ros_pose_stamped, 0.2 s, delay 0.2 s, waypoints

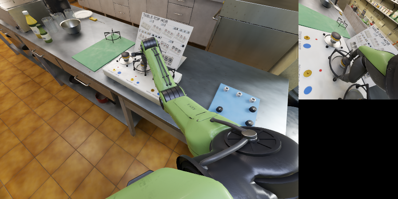R 721 -297 140, 3 -6 -100, 96 -26 4, 28, tips 20 17 124, 20 74 126, 6 45 63, -10 43 56. Base. Head -26 54. Camera 116 -32 672, 52 -25 -81, -44 -90 0
pose: {position: {x: 0.7208, y: -0.2974, z: 0.1402}, orientation: {x: 0.795, y: 0.606, z: -0.007, w: 0.030}}
gripper: {position: 0.0277}
thumb: {thumb_x: 0.0203, thumb_y: 0.0169, thumb_z: 0.1243}
index: {index_x: 0.0204, index_y: 0.0740, index_z: 0.1259}
middle: {middle_x: 0.0064, middle_y: 0.0450, middle_z: 0.0629}
ring: {ring_x: -0.0100, ring_y: 0.0427, ring_z: 0.0559}
base: {forward: 0.0000, left: 0.0000, turn_left: 0.000}
head: {pan: -0.451, tilt: 0.951}

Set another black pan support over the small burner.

pose: {position: {x: 0.7207, y: -0.2975, z: 0.1322}, orientation: {x: 0.797, y: 0.603, z: -0.004, w: 0.029}}
gripper: {position: 0.0120}
thumb: {thumb_x: 0.0223, thumb_y: 0.0509, thumb_z: 0.1143}
index: {index_x: 0.0200, index_y: 0.0391, index_z: 0.1130}
middle: {middle_x: 0.0064, middle_y: 0.0450, middle_z: 0.0628}
ring: {ring_x: -0.0100, ring_y: 0.0418, ring_z: 0.0564}
base: {forward: -0.0001, left: 0.0000, turn_left: 0.000}
head: {pan: -0.450, tilt: 0.951}
